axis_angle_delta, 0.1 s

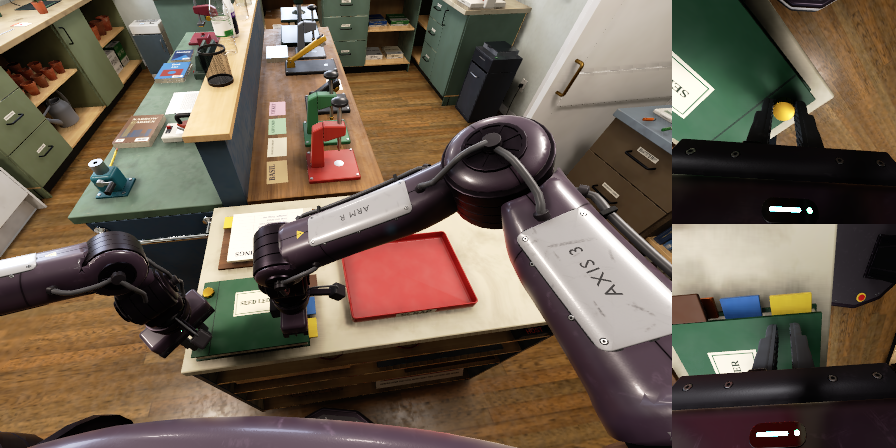R 346 107 46, 0 0 -100, -98 -21 0, 13. L 293 314 51, 0 0 -100, -84 54 0, 23. Base. Head 4 50. Camera 131 9 661, 63 5 -77, 7 -100 0

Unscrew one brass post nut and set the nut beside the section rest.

right position: -0.1 0.0 -0.2; rotation: -0.87 0.48 -0.10 0.1
left position: 0.0 0.0 0.0; rotation: -0.07 0.03 1.00 1.1; gripper: 1.2
base: 0.0 0.0 0.0
